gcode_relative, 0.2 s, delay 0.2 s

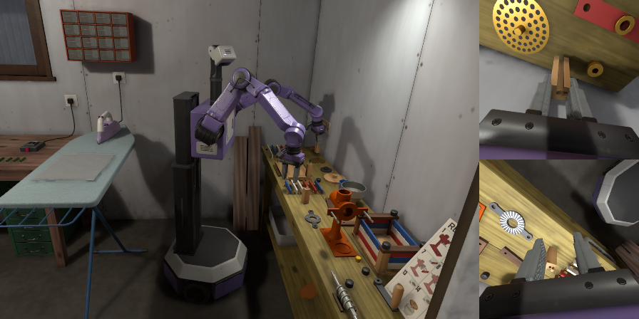R 467 -316 160, 0 0 -100, -91 42 0, 44. L 645 426 98, 20 10 -98, -45 90 0, 26. Base. Camera 436 -1617 760, -14 92 -38, 99 17 4

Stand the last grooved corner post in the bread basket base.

T2 G91 G1 X-10.3 Y-19.6 Z34.8 A0.0 B-0.1 C-2.7 S0.2
